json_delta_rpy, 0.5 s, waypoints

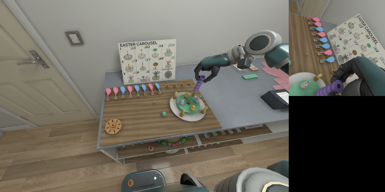R 469 -353 257, 0 0 -100, 73 68 -1, 17, tips 16 30 124, 24 62 125, 7 62 125, -10 42 56, -22 42 51. Base. Camera 127 -17 615, 61 -9 -78, -15 -99 0

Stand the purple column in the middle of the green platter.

{"arm": {"position": {"x": 0.0, "y": 0.0, "z": -85.0}, "rotation": {"roll": 0.1, "pitch": -0.1, "yaw": 0.0}, "grip": 0.02, "thumb": {"thumb_x": 1.4, "thumb_y": 12.1, "thumb_z": -3.9}, "index": {"index_x": -1.1, "index_y": -6.1, "index_z": -1.8}, "middle": {"middle_x": -0.2, "middle_y": -5.0, "middle_z": -2.5}, "ring": {"ring_x": -0.1, "ring_y": -0.5, "ring_z": 0.6}, "little": {"little_x": 1.2, "little_y": -1.7, "little_z": 1.6}}, "base": {"forward": -0.1, "left": -0.7, "turn_left": 0.0}}
